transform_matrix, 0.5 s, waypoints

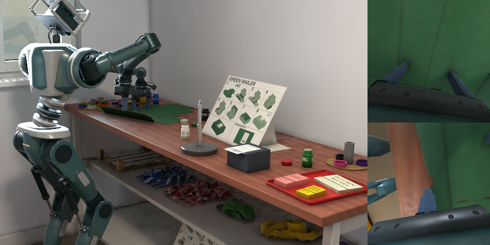R 375 -66 63, -6 -1 -100, 100 7 -6, 0. L 581 33 15, 0 0 -100, -100 -8 0, 100. Base. Camera -1302 -2071 577, 71 67 -22, 69 -73 1
right matrix: -0.069 0.996 -0.063 0.375 0.998 0.068 -0.010 -0.066 -0.006 -0.063 -0.998 0.063; gripper: 0.000
left matrix: 0.076 -0.997 0.002 0.581 -0.997 -0.076 -0.005 0.033 0.005 -0.001 -1.000 0.015; gripper: 0.100
base: 0.000 0.000 0.000

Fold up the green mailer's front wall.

right matrix: -0.066 0.997 -0.043 0.450 0.998 0.066 0.000 -0.060 0.003 -0.043 -0.999 0.056
left matrix: 0.069 -0.998 0.000 0.579 -0.998 -0.069 -0.003 0.032 0.003 0.000 -1.000 0.000
